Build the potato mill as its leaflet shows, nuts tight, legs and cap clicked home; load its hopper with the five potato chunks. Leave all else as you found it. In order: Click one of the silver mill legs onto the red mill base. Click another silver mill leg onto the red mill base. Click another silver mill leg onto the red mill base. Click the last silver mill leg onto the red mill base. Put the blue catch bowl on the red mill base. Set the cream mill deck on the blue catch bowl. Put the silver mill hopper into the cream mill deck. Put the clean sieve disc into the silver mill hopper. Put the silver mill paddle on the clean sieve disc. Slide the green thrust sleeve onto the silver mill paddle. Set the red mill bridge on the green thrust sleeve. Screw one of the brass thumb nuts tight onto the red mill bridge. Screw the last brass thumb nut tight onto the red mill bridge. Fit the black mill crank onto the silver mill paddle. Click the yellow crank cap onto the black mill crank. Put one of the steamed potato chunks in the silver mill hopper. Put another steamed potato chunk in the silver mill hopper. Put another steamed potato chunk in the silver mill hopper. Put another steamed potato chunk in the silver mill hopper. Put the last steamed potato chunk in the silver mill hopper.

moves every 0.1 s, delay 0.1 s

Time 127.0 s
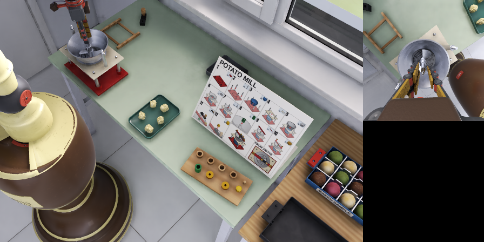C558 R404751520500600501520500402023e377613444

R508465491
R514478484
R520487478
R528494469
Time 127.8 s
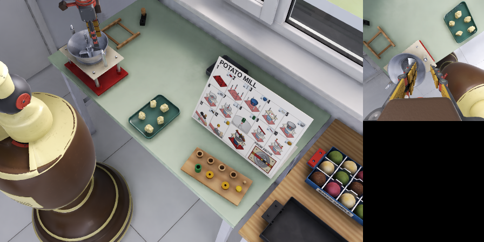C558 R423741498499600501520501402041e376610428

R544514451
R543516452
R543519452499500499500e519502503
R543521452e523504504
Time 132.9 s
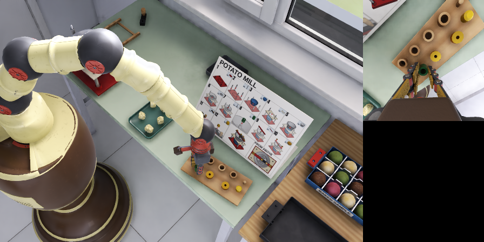C558 R519801389500600500520500402024e452653400

hold
hold
R499488500
R499478500
R495468504
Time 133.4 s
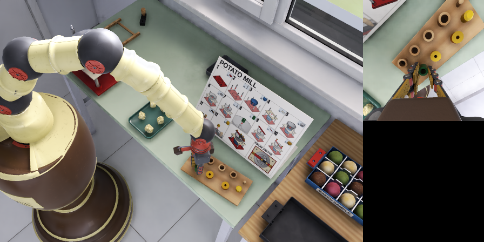C558 R519799389500600500520500402023e450650400

R487468511
R478471523
R469476534
R461478542
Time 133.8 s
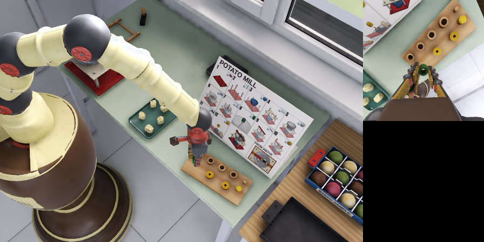C558 R514787396500600500520500402023e441640406

R457476546
R455476547
R455476547
R455476547
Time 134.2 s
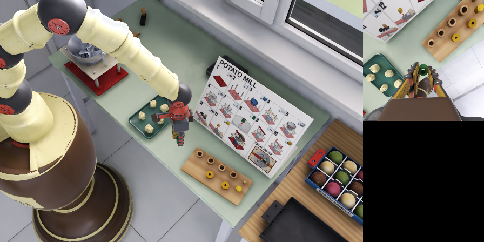C558 R499780412501600499520499402023e430631413

R455476547
R455476548
R455476548
R456476548
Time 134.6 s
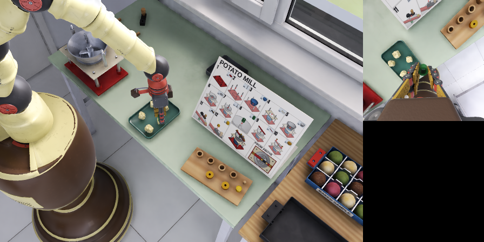C558 R480770434501600499520499402023e410620423

R455476548
R455476548
R456476548
R456476547
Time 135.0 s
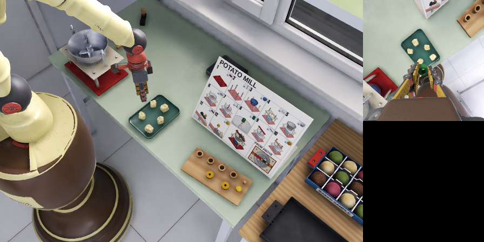C558 R462760454501600499520499402023e395614427

R456476547
R455475548
R455476549
R455476548500500502500
